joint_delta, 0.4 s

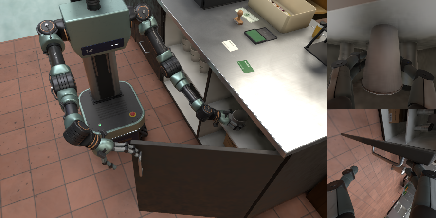R joints 74 0 31 37 -85 -73, 770 -101 771, 29 59 -75, 14 75 65, 110, tips 0 -64 145, 12 63 147, -12 63 147. L joints 41 14 34 -59 -59 2, 651 592 549, 25 88 -41, -96 27 0, 64, tips 0 44 146, 12 -37 147, -12 -38 147. Torso joints 411. Camera 1344 -198 1758, -59 27 -76, 40 92 2

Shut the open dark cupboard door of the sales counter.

R497501505500499500501t500500501i500500500m500500500 L500500500500500500497t500498500i500500500m500502500
